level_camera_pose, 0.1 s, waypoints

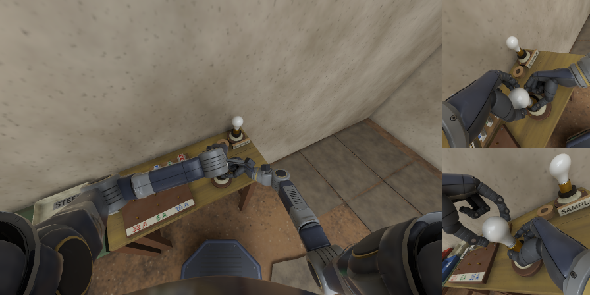R 5 669 333, -92 30 -24, -25 0 97, 14, tips 17 27 124, 18 67 125, 6 45 63, -10 43 56, -22 41 50. L 2 599 334, -1 100 0, -8 0 -100, 48, tips 15 -13 124, 24 -77 126, 6 -77 125, -10 -40 64, -21 -39 58. Base. Head 0 55. Camera 738, 0 82 57, 100 0 0
R501667333408530476475500597014t500500500i500500500m500500500r500500500l500500500 L500650333499600500492500400048t500500500i500500500m500500500r500500500l500500500 B500500500 E500500

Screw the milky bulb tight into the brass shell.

R502669333408531476475500597000t500538483i504462482r500500501l501499501 L500650334500600500469500405034t500484498i499509499m500509498r500500498l501500498 E501500
